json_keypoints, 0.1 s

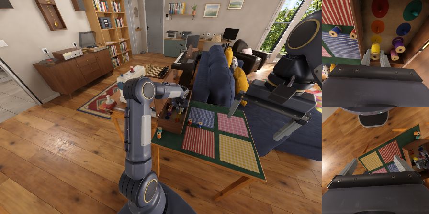R 377 10 438, 0 0 -100, 0 100 0, 110. L 569 379 139, 31 14 -94, -41 91 0, 26. Base. Head 44 40. Camera 33 60 686, 55 53 -65, 70 -72 0
{"right": {"points": [377.4, 10.7, 557.5, 377.2, -54.5, 437.6, 377.1, 75.5, 437.4]}, "left": {"points": [531.1, 362.7, 251.8, 559.3, 400.1, 139.0, 578.2, 358.0, 139.1]}, "base": [0.0, 0.0, 0.000], "head": [0.769, 0.706]}

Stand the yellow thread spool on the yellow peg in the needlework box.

{"right": {"points": [377.4, 10.6, 557.4, 377.3, -54.6, 437.5, 377.3, 75.4, 437.4]}, "left": {"points": [531.4, 363.1, 245.8, 560.5, 398.2, 133.0, 577.4, 360.7, 133.1]}}
